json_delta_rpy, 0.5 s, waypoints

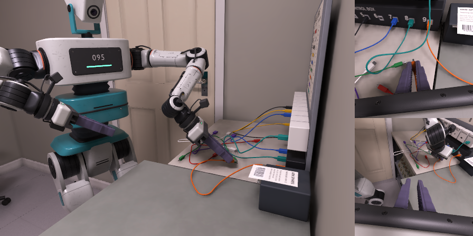R 362 -94 967, 13 83 -54, 99 -15 0, 19. L 592 219 840, 54 46 -70, 66 -76 0, 11. Base. Camera 1013 -391 1193, -71 64 -27, 68 73 -4

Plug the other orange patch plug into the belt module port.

{"right": {"position": {"x": 0.3, "y": 0.1, "z": 0.2}}, "left": {"position": {"x": -14.3, "y": 4.5, "z": 87.8}, "rotation": {"roll": 0.1, "pitch": 0.4, "yaw": -4.9}, "grip": 0.00}}
